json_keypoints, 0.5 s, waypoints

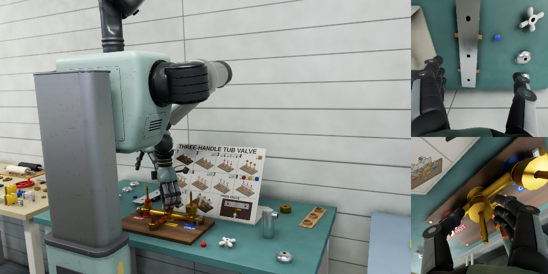R 314 18 80, -4 -5 -100, -56 -83 6, 56, tips 0 -37 145, 23 35 147, 0 37 147, -23 36 146. L 537 269 135, 1 0 -100, 8 100 0, 126, tips 0 76 145, 23 -73 146, 0 -74 147, -23 -75 147. Base. Camera -732 -697 545, 88 45 -17, 45 -89 -4
{"right": {"points": [318.1, 24.0, 199.5, 334.9, 49.5, 77.3, 292.2, -13.6, 82.1], "thumb": [0.0, -37.4, 144.6], "index": [23.0, 35.3, 146.6], "middle": [0.0, 36.6, 146.8], "ring": [-23.0, 35.7, 146.2]}, "left": {"points": [535.7, 269.1, 254.9, 543.1, 342.0, 135.0, 530.9, 196.4, 134.9], "thumb": [0.0, 75.6, 144.8], "index": [23.0, -73.4, 146.5], "middle": [0.0, -74.1, 146.6], "ring": [-23.0, -74.5, 146.6]}, "base": [0.0, 0.0, 0.000]}

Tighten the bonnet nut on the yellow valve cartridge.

{"right": {"points": [307.0, 22.1, 199.7, 291.4, 48.9, 77.6, 327.8, -18.2, 82.2], "thumb": [0.0, -37.8, 144.7], "index": [23.0, 35.5, 146.6], "middle": [0.0, 36.2, 146.8], "ring": [-23.0, 35.1, 146.2]}, "left": {"points": [535.9, 268.8, 255.0, 543.3, 341.8, 135.2, 531.1, 196.2, 134.8], "thumb": [0.0, 75.0, 145.5], "index": [23.0, -73.5, 146.4], "middle": [0.0, -74.0, 147.2], "ring": [-23.0, -74.2, 146.8]}, "base": [0.1, -0.1, 0.000]}
